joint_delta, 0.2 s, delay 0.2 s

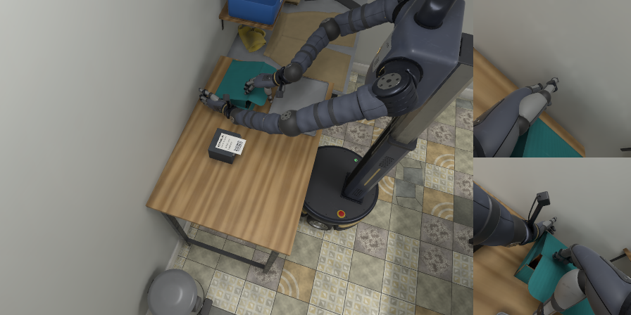R joints 50 4 -80 90 7 -86 78, 520 94 138, 12 0 -99, 99 4 12, 96, tips 15 -12 123, 20 104 125, 4 107 125, -12 107 122, -28 104 103. L joints 52 16 -89 33 59 21 113, 740 95 89, 43 -90 -13, -85 -44 28, 0, tips 64 -96 80, 23 -81 105, 5 -84 111, -13 -79 106, -32 -69 91. Torso joints 831. Base. Camera 258 923 1217, 19 -42 -89, -92 -39 -1

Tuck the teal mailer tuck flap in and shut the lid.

R492503484505461507518500t500501500i501503499m501499501r500500500l500502500 Lt500500501i500500500m500500500r500499501l500500501 B500500500
